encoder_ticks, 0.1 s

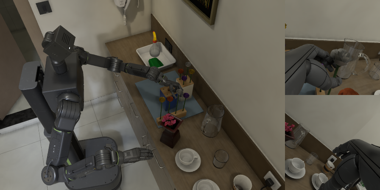R joints -33 38 54 133 71 -53 -9, 389 -429 295, 53 5 -85, 84 8 53, 81, tips 13 -10 103, 18 89 104, 3 90 105, -11 90 102, -24 88 86. L joints 50 14 -48 77 34 -43 77, 669 -44 231, 18 -79 -59, -98 -21 -1, 20, tips 12 -23 105, 20 -55 105, 5 -56 105, -8 -34 55, -18 -33 50. Torso joints 749. Base. Camera 347 -972 1394, 7 64 -76, 99 -16 -4
1667,2481,2665,3565,2851,1448,1949,81,13,-10,103,18,89,104,3,90,105,-11,90,102,-24,88,86,2618,2204,1498,2927,2430,1561,2928,20,12,-23,105,20,-55,105,5,-56,105,-8,-34,55,-18,-33,50,749,0,0,2048

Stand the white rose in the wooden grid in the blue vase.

1667,2480,2665,3565,2852,1448,1948,81,13,-10,103,18,89,104,3,90,105,-11,90,102,-24,88,86,2619,2200,1497,2921,2424,1562,2929,19,12,-24,105,20,-55,105,5,-56,105,-8,-34,56,-18,-33,51,749,0,0,2048
